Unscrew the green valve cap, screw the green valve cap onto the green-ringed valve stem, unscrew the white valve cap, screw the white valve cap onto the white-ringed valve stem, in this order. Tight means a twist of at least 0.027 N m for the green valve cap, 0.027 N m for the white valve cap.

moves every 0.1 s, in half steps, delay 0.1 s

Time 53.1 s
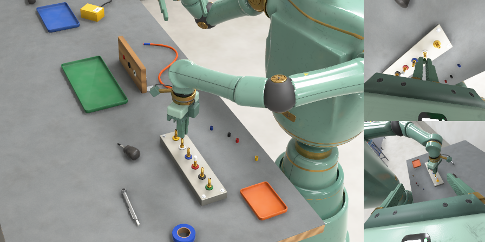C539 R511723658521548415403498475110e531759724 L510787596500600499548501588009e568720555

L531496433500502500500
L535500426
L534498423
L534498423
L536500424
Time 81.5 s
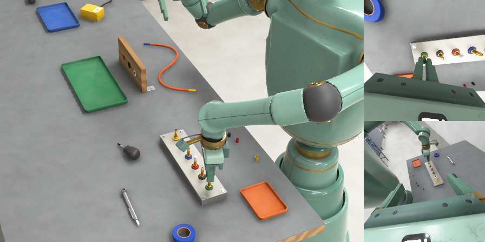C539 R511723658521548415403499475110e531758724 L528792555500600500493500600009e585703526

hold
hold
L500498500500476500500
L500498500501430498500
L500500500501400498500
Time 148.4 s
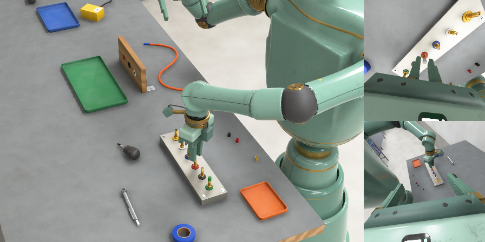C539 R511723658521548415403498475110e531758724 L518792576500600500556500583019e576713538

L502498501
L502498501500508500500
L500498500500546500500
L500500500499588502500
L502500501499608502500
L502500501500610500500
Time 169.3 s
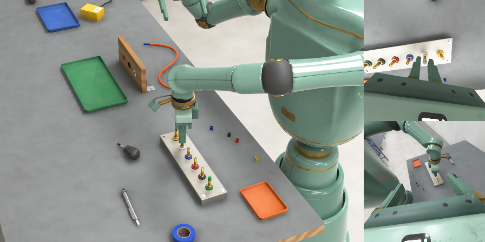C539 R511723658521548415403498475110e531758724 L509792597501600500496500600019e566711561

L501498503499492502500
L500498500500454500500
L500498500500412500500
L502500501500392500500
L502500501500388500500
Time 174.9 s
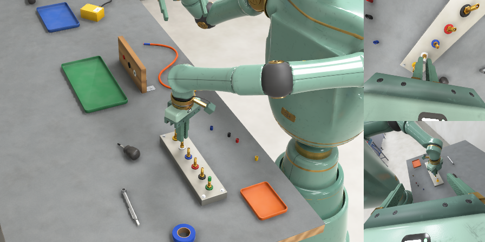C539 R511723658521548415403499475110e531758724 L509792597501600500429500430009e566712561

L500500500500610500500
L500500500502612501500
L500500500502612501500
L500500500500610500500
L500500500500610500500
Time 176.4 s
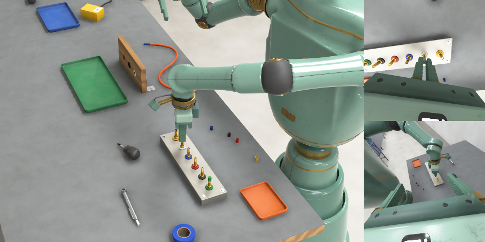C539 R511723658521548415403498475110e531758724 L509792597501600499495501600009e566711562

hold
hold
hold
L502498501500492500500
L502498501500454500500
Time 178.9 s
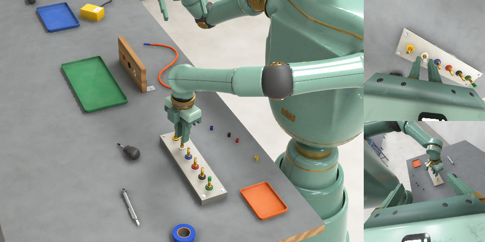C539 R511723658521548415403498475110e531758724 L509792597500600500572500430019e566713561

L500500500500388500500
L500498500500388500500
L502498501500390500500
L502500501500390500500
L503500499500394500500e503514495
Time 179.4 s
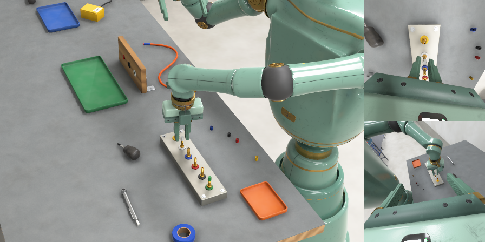C539 R511723658521548415403499475110e531758724 L509792597500600499596500527019e567714560

L501498498500420500500
L500498500500452500500
L501500503500478500500
hold
hold
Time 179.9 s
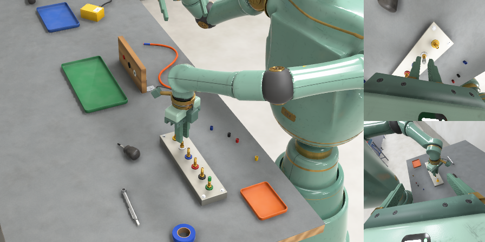C539 R511723658521548415403499475110e531758724 L509792597501600499562500579019e567716560

L501498498
hold
hold
L500498500
L501496498500500500489
hold
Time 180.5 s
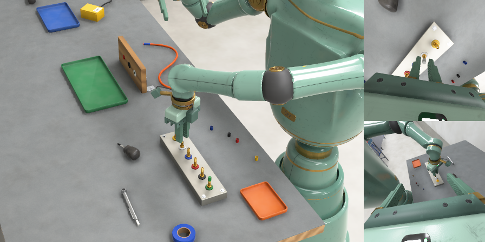C539 R511723658521548415403498475110e531758724 L509792597501600499562500578019e567716560

hold
hold
L500498500500508500497
L500498500500546500506
L500498500500588500500
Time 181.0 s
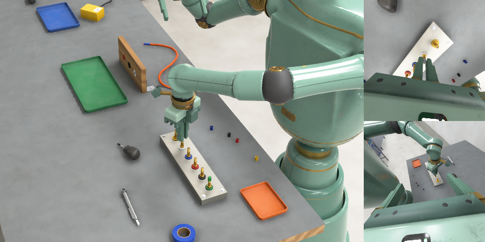C539 R511723658521548415403498475110e531758724 L509792597501600500567500574009e567716559

L500498500500608500500
L500498500501610503500
L500498500501610503500
L500498500500612500500
L500498500500612500500
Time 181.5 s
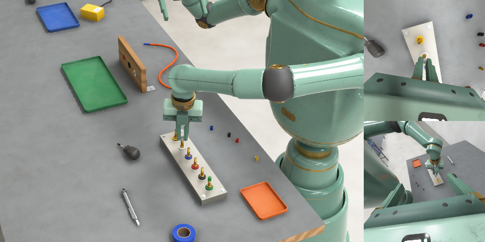C539 R511723658521548415403498475110e531758724 L509792597501600500599499483009e567714560

L500498500499610502500
L500498500501610503500
L500500500500610500500
L500500500500612500500
L500500500500612500500
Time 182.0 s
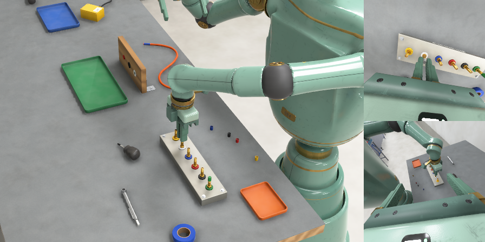C539 R511723658521548415403498475110e531758724 L509792597501600500535499406009e566713561

L500500500502610501500
L500500500502610501500
L500500500499612502500
L500500500499612502500
L500500500500610500500
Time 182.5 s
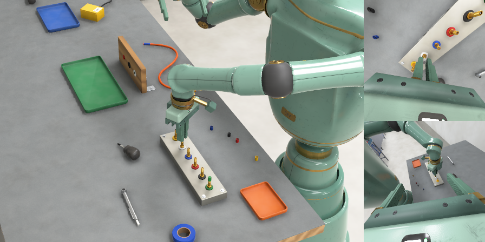C539 R511723658521548415403498475110e531758724 L509792597501600499436500423009e566712561

L500500500500610500500
L500500500500610500500
L500500500500612500500
L500500500500612500500
L500500500502612501500
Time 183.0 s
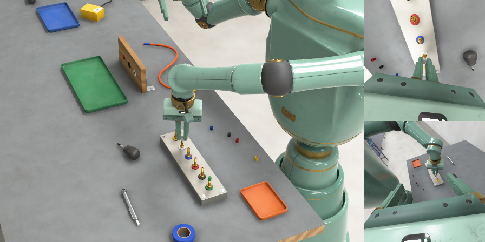C539 R511723658521548415403498475110e531758724 L509792597501600499401501516009e566711562

L500500500502610501500
L500500500500610500500
L500500500500610500500
L500500500500606500500
L500500500499580502500
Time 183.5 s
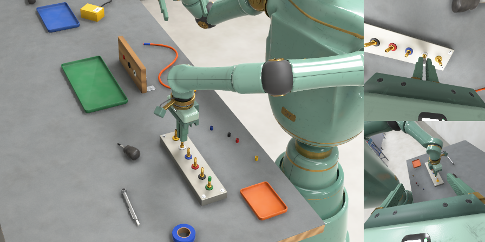C539 R511723658521548415403498475110e531758724 L509792597501600500464500593009e566711562

L500500500499550502500
L500500500500524500500
hold
hold
L500500500500498500510
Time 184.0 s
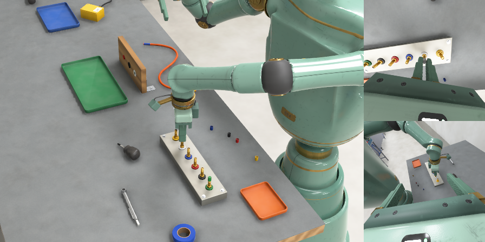C539 R511723658521548415403498475110e531758724 L509792597501600500496500600009e566711562

hold
hold
hold
L501498498500492500500
L500498500500454500500
L500498500500412500500
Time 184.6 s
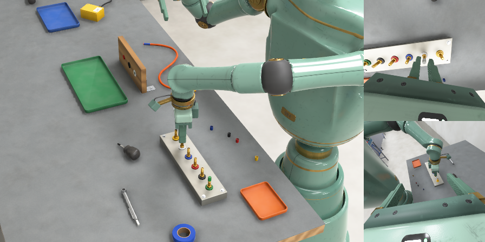C539 R511723658521548415403498475110e531758724 L509792597501600500493500600019e566711562

L502500501500394500500
L502500501500390500500
L502500501500388500500
L500498500500388500500
L500498500500390500500
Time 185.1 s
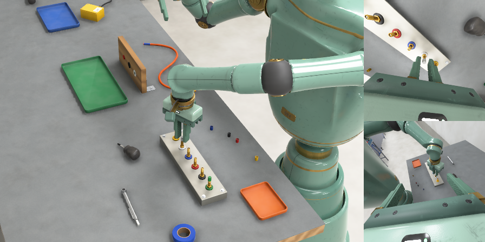C539 R511723658521548415403498475110e531758724 L509792597501600500415501553019e566711562

L500498500500390500500
L502500501500388500500
L502500501500388500500
L500500500500390500500
L501498498500390500500
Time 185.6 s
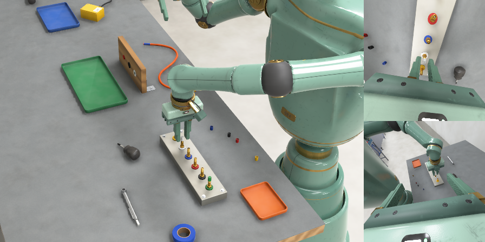C539 R511723658521548415403498475110e531758724 L509792597501600500412501453019e566712561

L501498498500390500500
L500498500500388500500
L502500501498388499500
L502500501498390499500
L500500500500390500500
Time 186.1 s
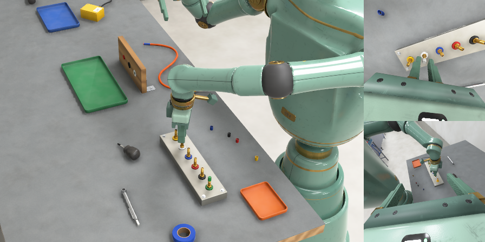C539 R511723658521548415403498475110e531758724 L509792597501600500496500400019e566712561

L500498500500390500500
L502498501500388500500
L502500501500388500500
L501500498500390500500
L501500498500390500500
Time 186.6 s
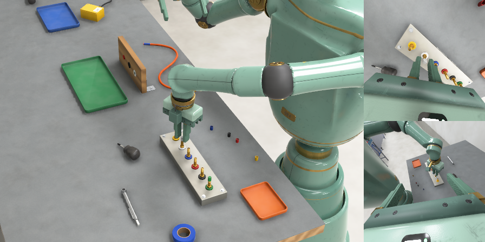C539 R511723658521548415403498475110e531758724 L509792597500600500585500447019e567713560

L502500501500388500500
L502498501500388500500
L500498500500390500500
L501500498501394498500
L503500499501418498500
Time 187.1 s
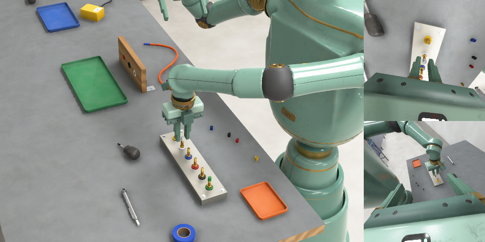C539 R511723658521548415403498475110e531758724 L509792597500600500589500546019e567714560

L500498500500448500500
L500498500500476500500
L502500501
L502500501
L502500501500500500500
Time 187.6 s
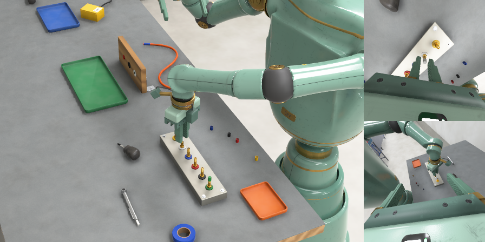C539 R511723658521548415403498475110e531758724 L509792597501600500561500579019e567715560

hold
L500498500
L500498500500500500489
hold
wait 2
L500500500500508500497
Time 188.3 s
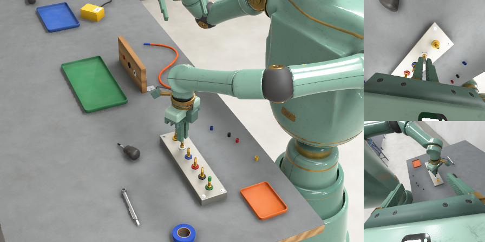C539 R511723658521548415403498475110e531758724 L509792597501600500561500580009e567715560

L500500500500546500500
L500500500500588500500
L500500500499608502500
L500500500499610502500
L500500500500612500500
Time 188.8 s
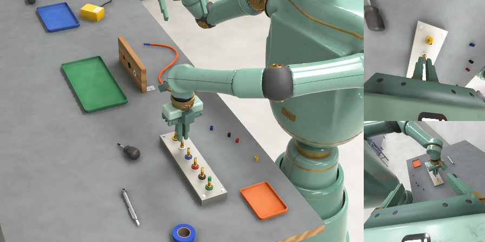C539 R511723658521548415403498475110e531758724 L509792597501600500593500536009e567714560

L500500500500612500500
L500500500500612500500
L500500500500610500500
L500500500502610501500
L500500500501612503500
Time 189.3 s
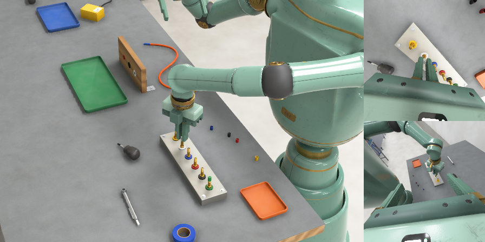C539 R511723658521548415403498475110e531758724 L509792597501600500578499438009e566713561

L500500500499612502500
L500500500500610500500
L500500500500610500500
L500500500502612501500
L500500500502612501500
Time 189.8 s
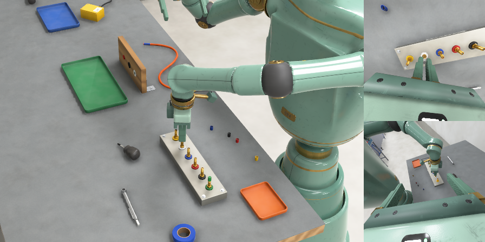C539 R511723658521548415403498475110e531758724 L509792597501600500486500401009e566712561

L500500500499610502500
L499500502499610502500
L499500502500612500500
L499500502502612501500
L500500500502610501500
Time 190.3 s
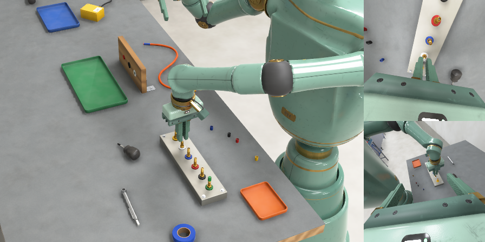C539 R511723657521548415403498475110e531758724 L509792597501600499407501463009e566711562

L500500500500610500500
L502500501500612500500
L501500503500612500500
L501500503500610500500
L502500501500610500500
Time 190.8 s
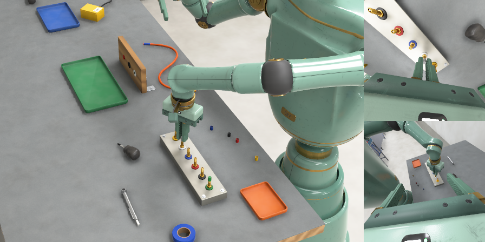C539 R511723658521548415403499475110e531758724 L509792597501600499422501562009e566711562

L502500501500606500500
L502500501500580500500
L502500501501550498500
L502500501501524498500
L502500501500508500500
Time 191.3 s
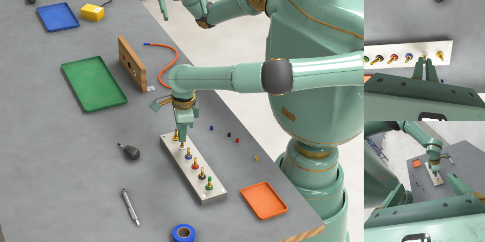C539 R511723658521548415403498475110e531758724 L509792597501600499491501600009e566711562

hold
hold
L502500501500500500510
hold
hold
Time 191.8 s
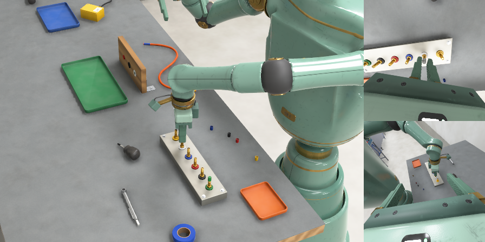C539 R511723658521548415403499475110e531758724 L509793597501600499495501600019e566711562

hold
L500500500502474501500
L500498500500430500500
L501498498500400500500
L500498500500390500500
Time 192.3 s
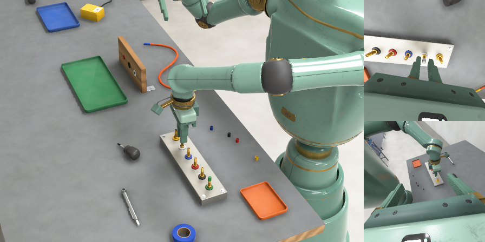C539 R511723658521548415403498475110e531758724 L509793597501600499462501592019e566711562

L500500500500388500500
L500500500500388500500
L502500501500390500500
L503498499500390500500
L503498499500388500500
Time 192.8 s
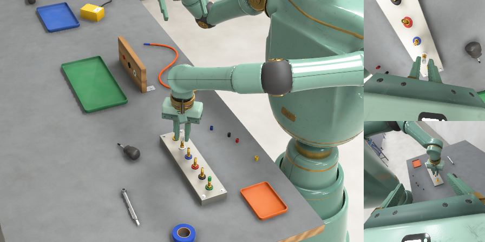C539 R511723658521548415403498475110e531758724 L509793597501600499401501514019e566711562

L500498500500388500500
L500500500500390500500
L500498500500390500500
L500498500499388502500
L500498500499388502500
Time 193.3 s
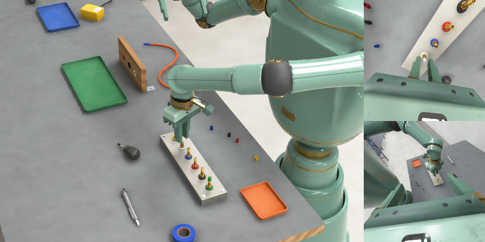C539 R511723658521548415403498475110e531758724 L509792597501600500439501421019e566712562

L502500501500390500500
L502500501500390500500
L500498500500388500500
L500498500500388500500
L500500500500390500500
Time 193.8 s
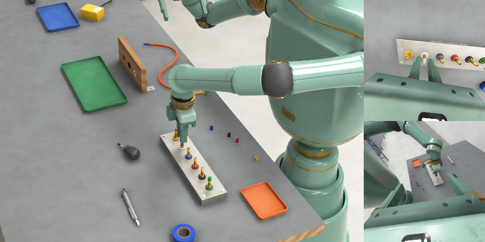C539 R511723658521548415403498475110e531758724 L509792597501600500538500407019e566712561

L502500501500390500500
L503498499500388500500e502508492
L503498499500388500500
L500500500500390500500
L500500500500390500500
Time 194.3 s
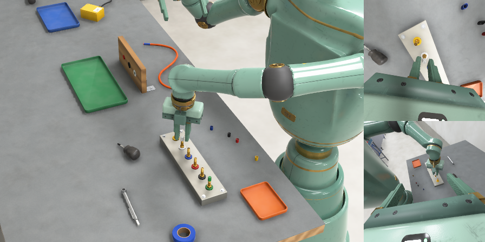C539 R511723658521548415403499475110e531758724 L509792597500600500599500486019e567714560

L502498501501390498500
L503498499501388498500
L501500498500404500500
L500500500500434500500
L502500501500464500500
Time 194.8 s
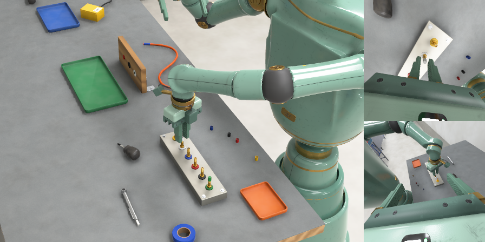C539 R511723658521548415403498475110e531758724 L509792597500600500569500573019e567715559

L502500501500486500500
hold
hold
L500498500500500500489
hold
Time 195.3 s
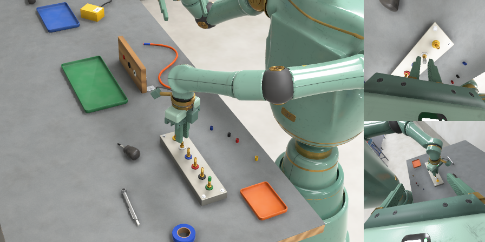C539 R511723658521548415403498475110e531758724 L509792597500600500560500580016e567715559

hold
hold
L500498500500508500500
L500498500500548500500
L500498500500588500500
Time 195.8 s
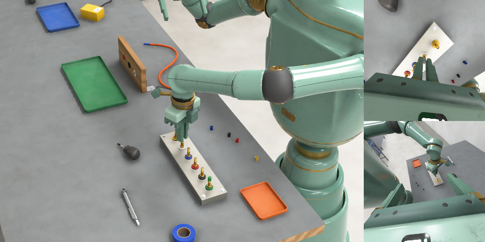C539 R511723658521548415403498475110e531758724 L509792597501600500566500575009e567715560

L500498500499606502500
L500498500499610502500
L500498500500612500500
L503498499500612500500
L503498499500610500500
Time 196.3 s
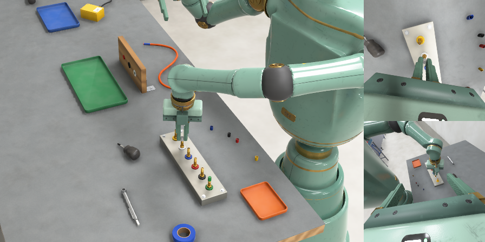C539 R511723658521548415403498475110e531758724 L509792597501600500599499485009e567714560

L500498500500610500500
L500498500500612500500
L500498500500612500500
L500498500500612500500
L500498500501610503500
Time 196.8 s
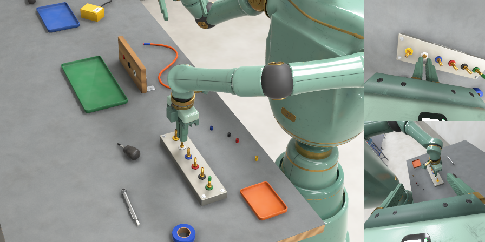C539 R511723658521548415403499475110e531758724 L509792597501600500537499407009e566713561

L500498500501610503500
L500498500500610500500
L500498500500612500500
L500498500500612500500
L500498500499612502500
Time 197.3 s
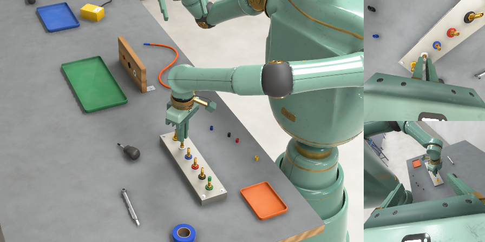C539 R511723658521548415403498475110e531758724 L509792597501600500438501422009e566712561

L500498500501610503500
L500498500502610501500
L500498500500612500500
L500498500500612500500
L500498500500612500500
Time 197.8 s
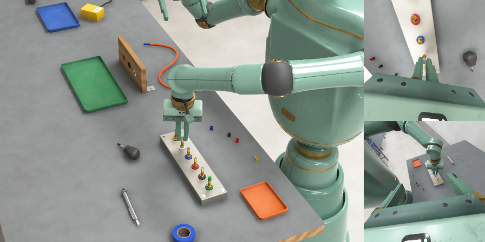C539 R511723658521548415403499475110e531758724 L509792597501600500401501514009e566711561

L500498500500610500500
L502498501499610502500
L502498501501610503500
L500498500500606500500
L500498500500582500500
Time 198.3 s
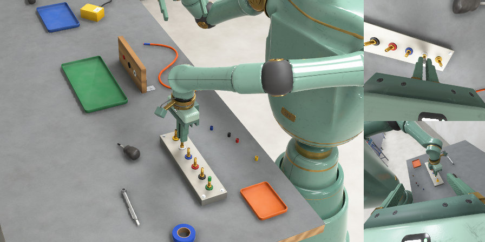C539 R511723658521548415403499475110e531758724 L509792597500600500462500592009e566711561

L500498500500552500500
L502498501500526500500
hold
hold
L502498501500500500510
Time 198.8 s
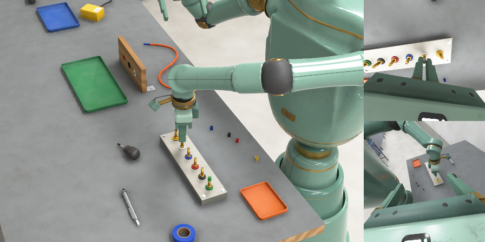C539 R511723658521548415403499475110e531758724 L509792597500600499495501600009e566711562

hold
hold
hold
L500500500500492500500
L500500500500452500500
